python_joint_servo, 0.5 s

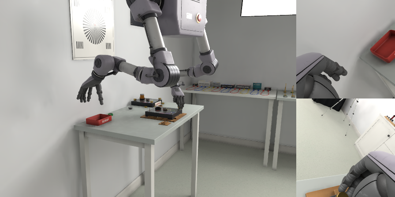R joints -14 26 97 49 -111 -138, 201 -378 60, -1 0 -100, -81 58 0, 19, tips 15 29 125, 22 63 125, 5 62 125, -11 40 66, -27 37 59. L joints -30 4 133 2 -66 3, 310 280 190, 0 0 -100, -100 0 0, 96, tips 15 12 123, 26 -105 124, 5 -107 125, -16 -106 122, -40 -102 103. Torso joints 653. Base. Camera -664 1054 434, 61 -77 -19, -78 -63 0
right.servo_j([-0.248, 0.452, 1.698, 0.858, -1.944, -2.414])
right.gripper.move(0.019)
right.move_thumb(0.015, 0.029, 0.125)
right.move_index(0.022, 0.063, 0.125)
right.move_middle(0.005, 0.062, 0.125)
right.move_ring(-0.011, 0.040, 0.066)
right.move_little(-0.027, 0.037, 0.059)
left.servo_j([-0.520, 0.062, 2.322, 0.027, -1.156, 0.046])
left.gripper.move(0.096)
left.move_thumb(0.015, 0.012, 0.123)
left.move_index(0.026, -0.105, 0.124)
left.move_middle(0.005, -0.107, 0.125)
left.move_ring(-0.016, -0.106, 0.122)
left.move_little(-0.040, -0.102, 0.103)
torso.move(0.653)
base.move(0.000, 0.000, 0.000)

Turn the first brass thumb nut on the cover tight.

right.servo_j([-0.372, 0.632, 1.733, 1.210, -1.577, -1.975])
right.gripper.move(0.002)
right.move_thumb(0.016, 0.038, 0.122)
right.move_index(0.022, 0.059, 0.124)
right.move_middle(0.005, 0.059, 0.123)
right.move_ring(-0.011, 0.040, 0.060)
right.move_little(-0.027, 0.037, 0.054)
left.servo_j([-0.521, 0.063, 2.323, 0.027, -1.156, 0.047])
